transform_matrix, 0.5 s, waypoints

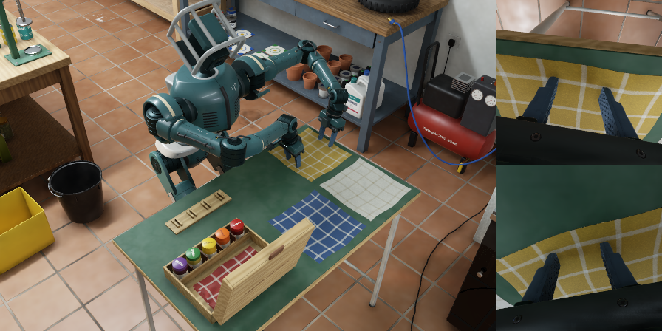R 322 196 21, 3 21 -98, -99 13 0, 52. L 323 394 20, -2 -21 -98, 99 -13 0, 52. Base. Camera 1346 -989 1333, -56 51 -65, 68 74 0
right matrix: -0.128 -0.992 0.025 0.322 -0.968 0.130 0.214 0.196 -0.215 0.003 -0.977 0.021; gripper: 0.052
left matrix: 0.126 0.992 -0.024 0.323 0.969 -0.128 -0.213 0.394 -0.214 0.004 -0.977 0.020; gripper: 0.052
base: 0.000 0.000 0.000

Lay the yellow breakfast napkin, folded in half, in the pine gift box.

right matrix: -0.128 -0.991 0.025 0.322 -0.968 0.130 0.214 0.196 -0.215 0.003 -0.977 0.015
left matrix: 0.126 0.992 -0.024 0.323 0.969 -0.128 -0.212 0.394 -0.214 0.003 -0.977 0.012
